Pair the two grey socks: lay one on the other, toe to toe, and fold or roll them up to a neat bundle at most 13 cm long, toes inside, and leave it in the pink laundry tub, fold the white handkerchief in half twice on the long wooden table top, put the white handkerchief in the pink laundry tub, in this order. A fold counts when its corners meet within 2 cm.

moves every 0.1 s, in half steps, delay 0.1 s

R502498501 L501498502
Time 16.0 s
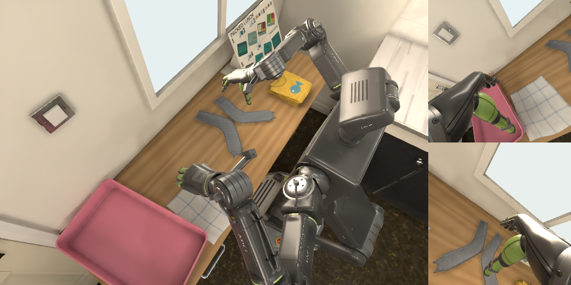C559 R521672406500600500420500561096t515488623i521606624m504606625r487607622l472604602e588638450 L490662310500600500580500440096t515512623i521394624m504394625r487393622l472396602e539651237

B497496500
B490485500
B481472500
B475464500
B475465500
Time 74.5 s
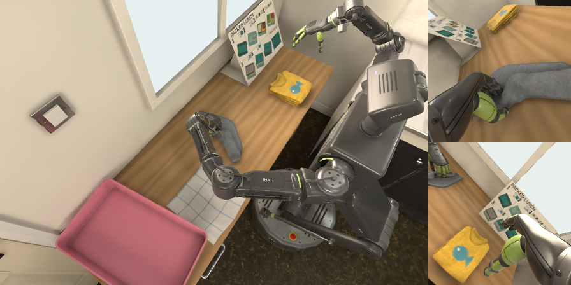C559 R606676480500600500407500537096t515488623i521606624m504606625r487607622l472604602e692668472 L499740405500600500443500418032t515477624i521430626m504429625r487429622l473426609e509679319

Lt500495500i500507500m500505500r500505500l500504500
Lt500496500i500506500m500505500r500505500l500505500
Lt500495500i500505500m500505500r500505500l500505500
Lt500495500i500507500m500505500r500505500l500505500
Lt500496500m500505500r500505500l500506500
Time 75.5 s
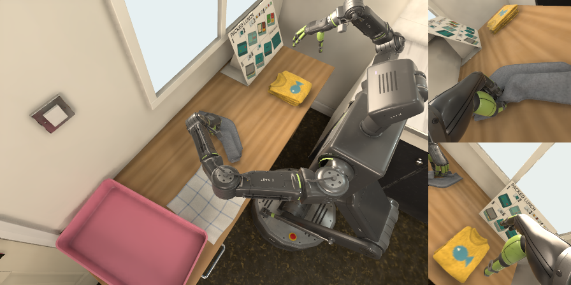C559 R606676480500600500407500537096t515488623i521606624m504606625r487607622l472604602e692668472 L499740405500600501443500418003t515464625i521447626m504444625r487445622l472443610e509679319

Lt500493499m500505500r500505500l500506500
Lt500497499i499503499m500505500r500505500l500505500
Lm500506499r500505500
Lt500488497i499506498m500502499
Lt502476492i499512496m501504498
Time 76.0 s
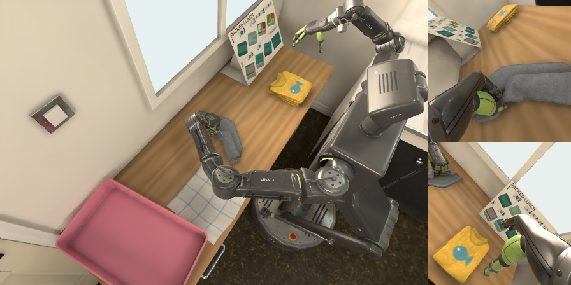C559 R606676480500600500407500537096t515488623i521606624m504606625r487607622l472604602e692668472 L499740405500600501443500418001t515466626i521449626m504450626r487452622l472451610e509679319

Lt504465485i498517492m501506495
Lt504463483i497520491m501508495
L502498499
L504484501
L505464504
L508454517
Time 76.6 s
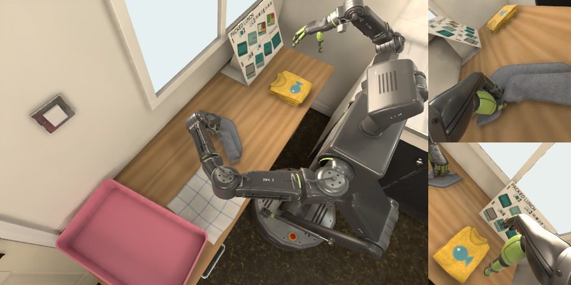C559 R606676480500600500407500537096t515488623i521606624m504606625r487607622l472604602e692668472 L499739405500600500443500418000t516462625i523448626m504449625r487453622l472451610e509678319

L510458528
L515474542
L518490551e506490552
L520502554
L517510547500500500500
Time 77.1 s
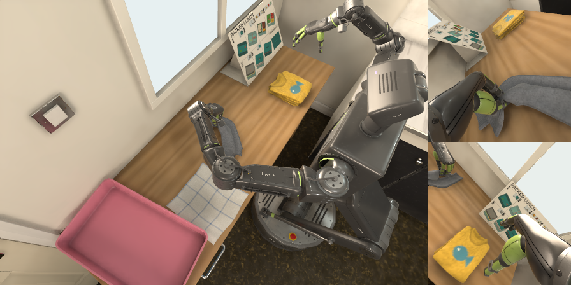C559 R606676480500600500407500537096t515488623i521606624m504606625r487607622l472604602e692668472 L502731415500600500443500418000t516462625i523448626m504449625r487453622l472451610e510675327

L514520529
L507524512
L503518503
hold
L501498498
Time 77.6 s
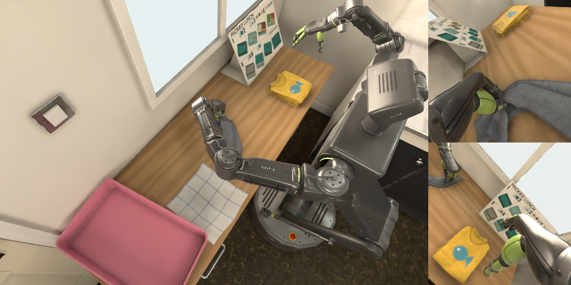C559 R606676480500600500407500537096t515488623i521606624m504606625r487607622l472604602e692668472 L505736422500600500443500418000t516462625i523448626m504449625r487453622l472451610e511678335

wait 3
Lt503468485i496518492m500507496r500498500l500499500
Lt501485493i498501499m500496499r499489501l499493501
Lt500508498i499486500m500485500r499480501l498481501
Lt500519500i499486499m500482501r500480500l500479500
Lt500523500i498482498m500485500r501488499l501483499
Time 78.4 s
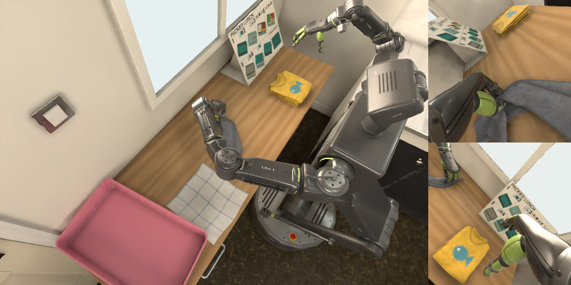C559 R606676480500600500407500537096t515488623i521606624m504606625r487607622l472604602e692668472 L505736423500600500443500418007t515462623i522441626m504439625r486439623l470438611e511678335

Lt499513500i499489499m500491500r501491499
Lt500504500l501495499
hold
L501496498
L501494498t500499500
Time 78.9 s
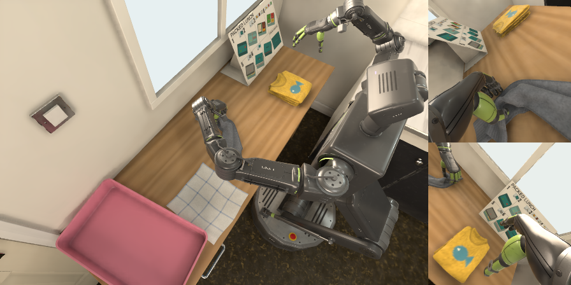C559 R606676480500600500407500537096t515488623i521606624m504606625r487607622l472604602e692668472 L505736423500600500443500418038t515480624i521427625m504427625r487427622l472424609e511678335

L501490498
L501486498
L501478496
L501468496
L493462494500496500500
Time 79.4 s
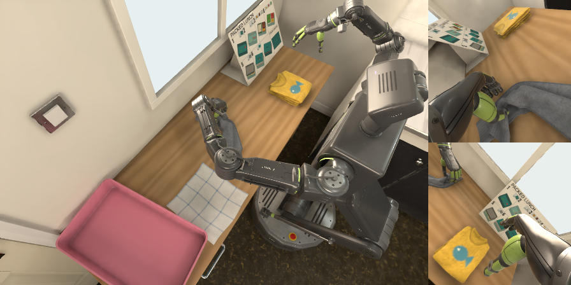C559 R606676480500600500407500537096t515488623i521606624m504606625r487607622l472604602e692668472 L505732423500600500443500418038t515479624i521427625m504427625r487427622l472424609e511676334

L479458487500486500500
L464464479500474500500e493470473
L452482473500464500500
L448496470500460500500
L452500473500464500500
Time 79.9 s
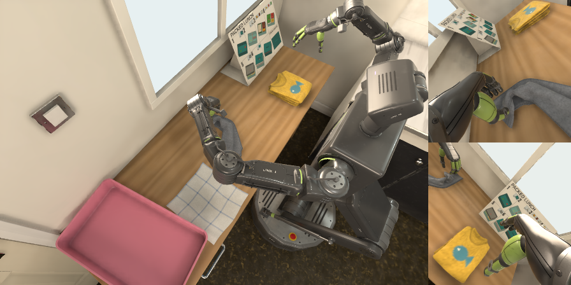C559 R606676480500600500407500537096t515488623i521606624m504606625r487607622l472604602e692669472 L496725418500600500462500407038t515479624i521427625m504427625r487426622l472424609e510670328

L461498478500470500500
L470498483500476500500
L479498487500484500500
hold
hold
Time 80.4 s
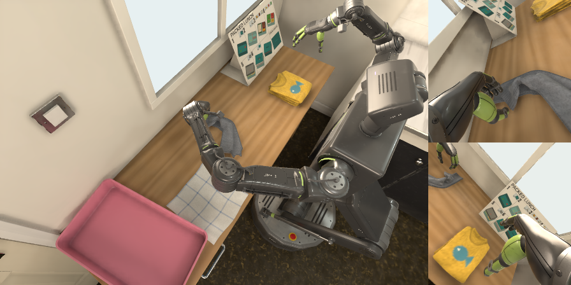C559 R606676480500600500407500537096t515488623i521606624m504606625r487607622l472604602e692669472 L487725414500600500484501401038t515479624i521427625m504427625r487426622l472424609e509669321

hold
L500512492500514500500
L498526485500528500500
L497536482502534501500
L498540485502534501500
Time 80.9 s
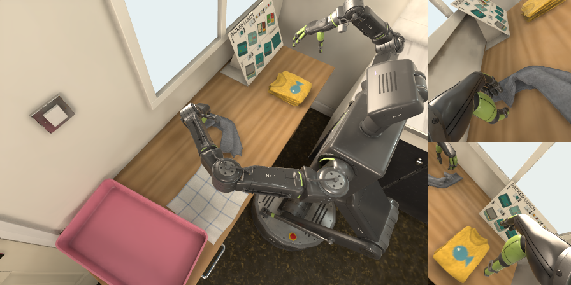C559 R606676480500600500407500537096t515488623i521606624m504606625r487607622l472604602e692669472 L487729412500600500471500404038t515479624i521427625m504427625r487426622l472424609e509672322

L499540489500522500500e504522516
L500536494500510500500
L501530496
L501522498
L501510498
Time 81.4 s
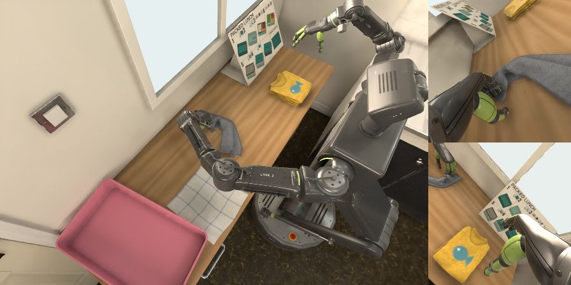C559 R606676480500600500407500537096t515488623i521606624m504606625r487607622l472604602e692668472 L487739410500600500457500410038t515479624i521427625m504427625r487426622l472424609e510679325

hold
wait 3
Lt500495500i500504500m500505500r500505500l500505500
hold
Li500504500m500505500r500505500l500505500
L499500498t500496500i500504500m500505500r500505500l500505500
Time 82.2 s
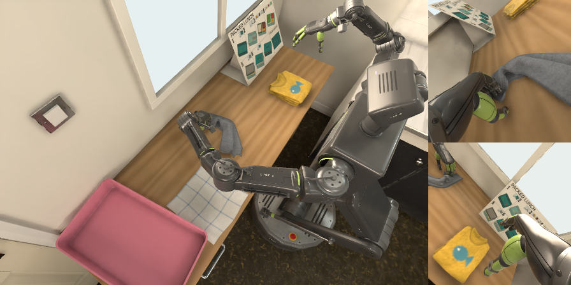C559 R606676480500600500407500537096t515488623i521606624m504606625r487607622l472604602e692668472 L487740410500600500457500410031t515476624i521429625m504430625r487430622l472428609e510680325

Li500504500m500505500r500505500l500505500
Lt500496500i500504500m500505500r500505500l500505500
Lt500496500i500504500m500505500r500505500l500505500
Lt500496500i500504500m500505500r500505500l501505500
Lt500496500i500504500m500505500r500505500l501505500
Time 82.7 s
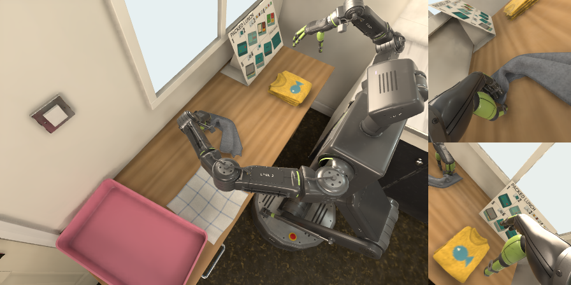C559 R606676480500600500407500537096t515488623i521606624m504606625r487607622l472604602e692668472 L487740410500600500457500409019t515471624i521435625m504438625r487438622l472435609e510680326

Lt500496500i500504500m500505500r500505500l500505500
L501500498t499496500i500504500m500505500r500505500l500505500
Lt499496500i500504500m500505500r500505500l500505500
Lt500496500i500504500m500505500r500505500l500505500
Lt500495500i500504500m500505500r500505500l500505500
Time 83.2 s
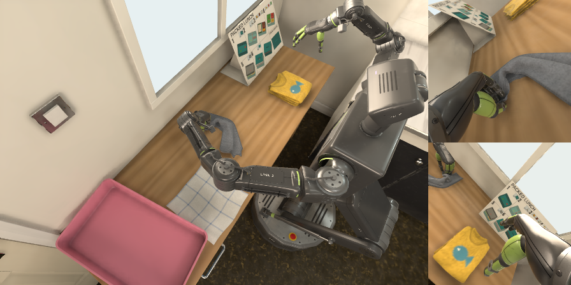C559 R606676480500600500407500537096t515488623i521606624m504606625r487607622l472604602e692668472 L487740410500600500457500410006t515465624i521441625m504445625r487446622l472443609e510680326

Lt500495500i500504500m500505500r500505500l500505500
Lt500495500i500504500m500505500r500504500l500505500
Lt500494500i500504500
Lt500493500i500505500m500501500
Lt500496499i500505499
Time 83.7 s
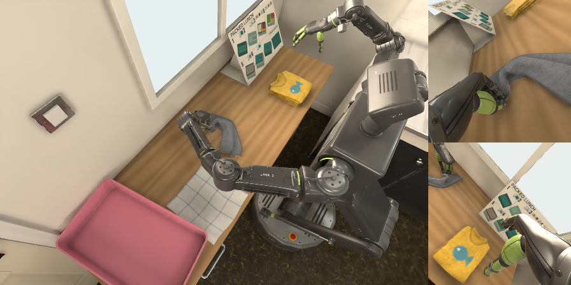C559 R606676480500600500407500537096t515488623i521606624m504606625r487607622l472604602e692668472 L487739410500600500457500410000t515461625i521447626m504451626r487452622l472451609e510680326

Lt500496498m500502499
Lt501481493i499510496m501507497
Lt503468488i498516494m501509496
Lt504458481i498521491m501511495
Lm501511494
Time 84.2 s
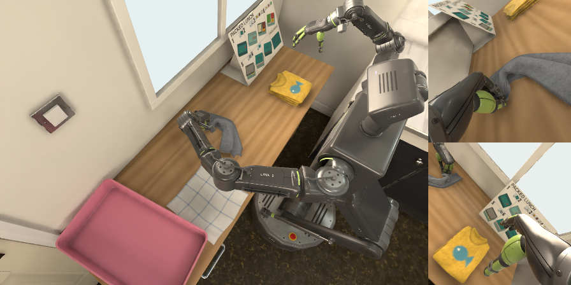C559 R606676480500600500407500537096t515488623i521606624m504606625r487607622l472604602e692668472 L487739410500600500457500410000t514460626i519448626m504451626r487453622l472452609e510680326

L498492499500502500500
L498476506500504500500t504460480
L496464513501510502500
L492460521504516507500
L491472524509520513500
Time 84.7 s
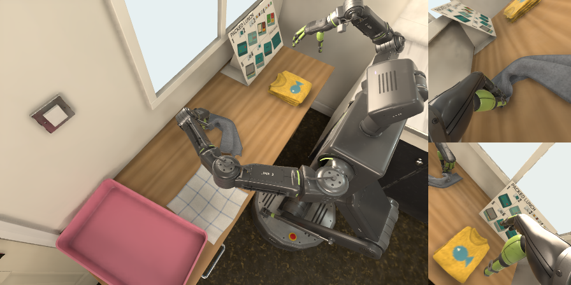C559 R606676480500600500407500537096t515488623i521606624m504606625r487607622l472604602e692668472 L486735412499600500454500411000t517459626i521448626m507450627r487453622l472452609e510678328

L490486526511522518500
L488496528511524520500
L490498528510524522500
L490502526512524522500
L488506526511522520500
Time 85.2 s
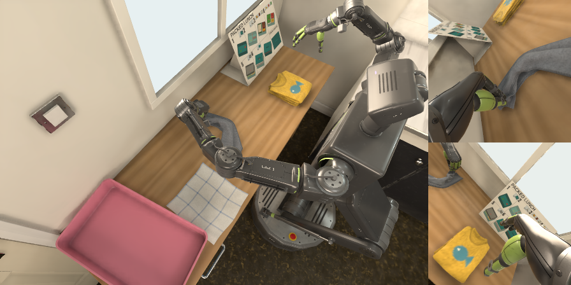C559 R606676480500600500407500537096t515488623i521606624m504606625r487607622l472604602e692668472 L482732420484598510436498423000t517459626i521448626m507450627r487453622l472452609e512678337

L489514522509516513500
L491522516504508507500
L495520509
hold
hold
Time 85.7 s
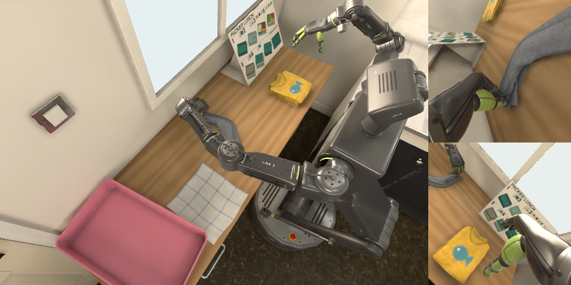C559 R606676480500600500407500537096t515488623i521606624m504606625r487607622l472604602e692668472 L479736426475595518427494431000t517459626i521448626m507450627r487453622l472452609e515681344

hold
hold
Ll500499500
Lt501474489i499511495m497504496r499493501l499493501
Lt499502498i500492500m497488500r499483501l498481502
Lt498522499i500479499m499478499r500474500l500475500
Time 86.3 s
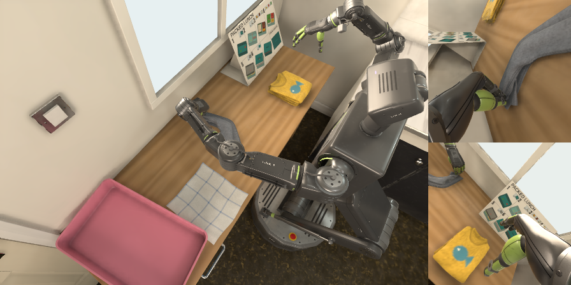C559 R606676480500600500407500537096t515488623i521606624m504606625r487607622l472604602e692668472 L479736426475595518428494431000t517459626i521447626m506450627r487451622l472450610e515681344

Lt498526499i499480499m499480500r500482500l501482499
Lt499523499i500483499m500486499r501491499
Lt500509499i500493499m499492499r501494499l501494499
Li500498500m500496500
hold
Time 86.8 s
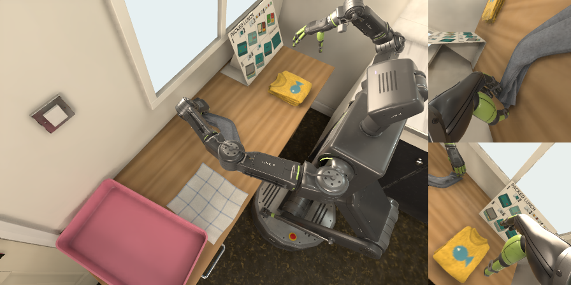C559 R606676480500600500407500537096t515488623i521606624m504606625r487607622l472604602e692668472 L479736426475595518428494431043t515483624i521424625m504426625r487427622l472425610e515681344

hold
Li500501500
L501494498
L499490498
L501484498
L501480496502500501500e495484496
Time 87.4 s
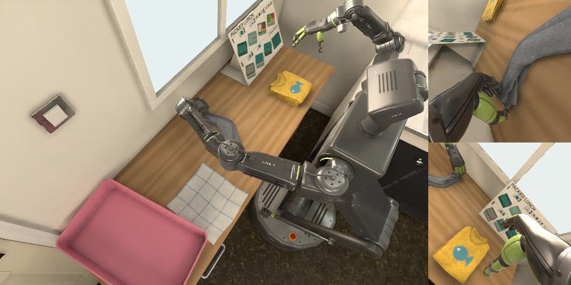C559 R606676480500600500407500537096t515488623i521606624m504606625r487607622l472604602e692668472 L479735426475595518428494431044t515483624i521424625m504424625r488423621l472422609e515681344

L505468489503500503500
L512456481503498503500
L522444467502494501500
L531442451498488493500
L542456427496474486500
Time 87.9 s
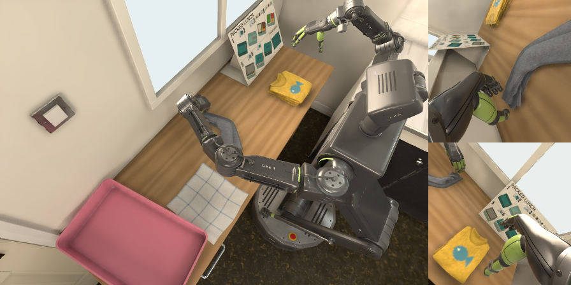C559 R606676480500600500407500537096t515488623i521606624m504606625r487607622l472604602e692669472 L482726423473594519429494430044t515483624i521424625m504424625r488423621l472422609e511675334

L551478411493462481500e488468384
L557490404493458481500
L560492403493456481500
L557494404494454479500
L554494408496456480500e523482400
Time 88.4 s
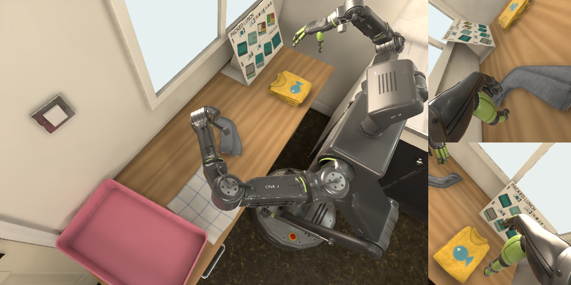C559 R606676479500600500407500537096t515488623i521606624m504606625r487607622l472604602e692669472 L496720400483598508456500410044t515483624i521424625m504424625r488423621l472422609e510667304

L550494415494460484500
L545494424496466486500
L538498434496472486500
L530502446495476488500
L520512468498484493500
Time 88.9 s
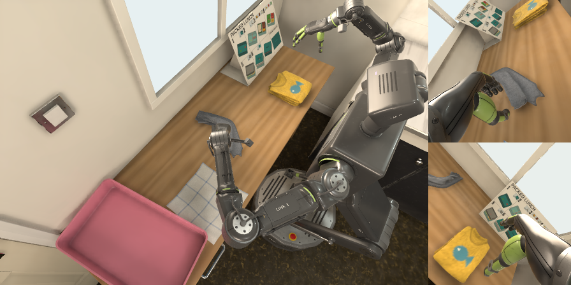C559 R606676479500600500407500537096t515488623i521606624m504606625r487607622l472604602e692669472 L510719378497600502491501400044t515483624i521424625m504424625r488423621l472422609e517665279

L508522486499492498500
L502518494
hold
hold
hold
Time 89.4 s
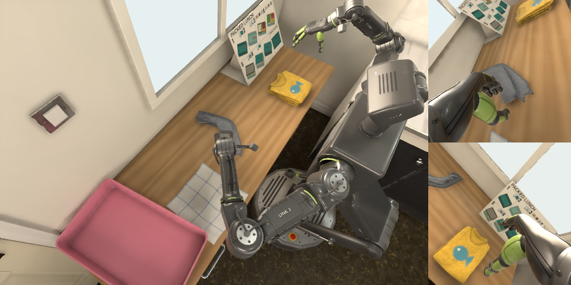C559 R606676479500600500407500537096t515488623i521606624m504606625r487607622l472604602e692668472 L513722373500600500499500400044t515483624i521424625m504424625r488423621l472422609e520667275

hold
hold
L499498502
hold
L500500500
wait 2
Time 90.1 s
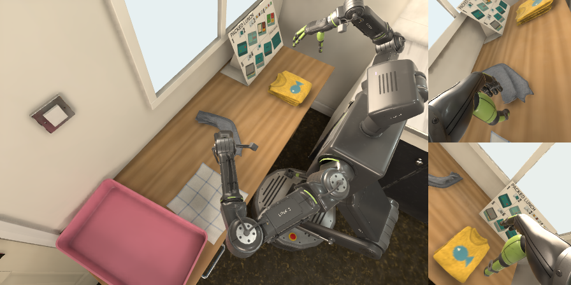C559 R606676479500600500407500537096t515488623i521606624m504606625r487607622l472604602e692668472 L513723374500600500498500400044t515483624i521424625m504424625r488423621l472422609e519667275

L499512504500504500500
L497526510500508500500
L494538513500508500500
L494544513500508500500
L498544508e492508514
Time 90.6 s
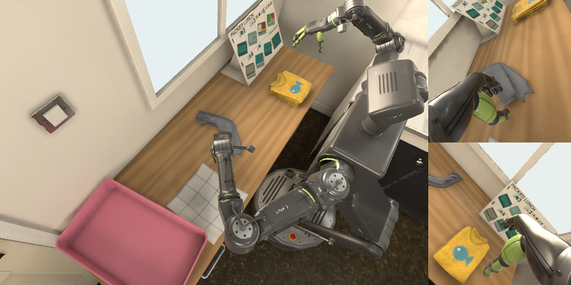C559 R606676479500600500407500537096t515488623i521606624m504606625r487607622l472604602e692668472 L512729376500600500493500400044t515483624i521424625m504424625r488423621l472422609e518668278

L499538504502502501500e495504511
L499530502
L500522500
L501510498
L501502498
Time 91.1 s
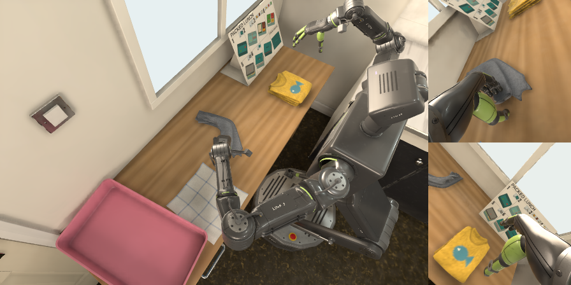C559 R606676479500600500407500537096t515488623i521606624m504606625r487607622l472604602e692668472 L512738377500600500491500400044t515483624i521424625m504424625r488423621l472422609e516670281

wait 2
Lt500495501i500505500m500505500r500505500l500506500
hold
Li500505500m500505500r500505500l500505500
Lt500495500i500505500m500505500r500505500l500505500
Lt500494500i500505500m500505500r500505500l500505500
